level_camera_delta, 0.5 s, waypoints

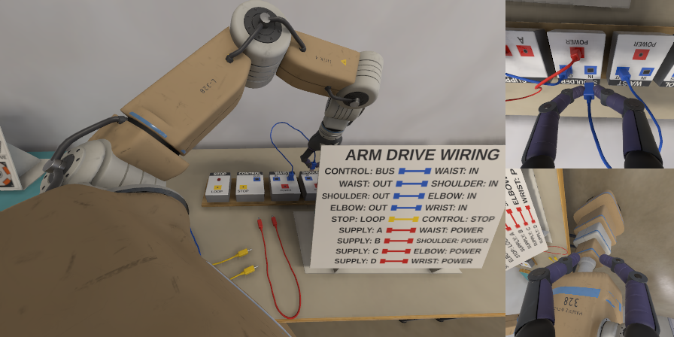R 414 245 -125, -39 91 15, 8 19 -98, 28, tips 0 -23 146, 0 22 146. L 208 391 428, 0 98 21, -100 2 -9, 9, tips 0 12 145, 0 -13 146. Base. Head 50 44. Camera 1339, 0 69 72, 100 0 0

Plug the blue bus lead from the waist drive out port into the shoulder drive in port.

R500500500500500500499t500500500 L500500500500500500491t500470482i500546465 B500500500 E499500
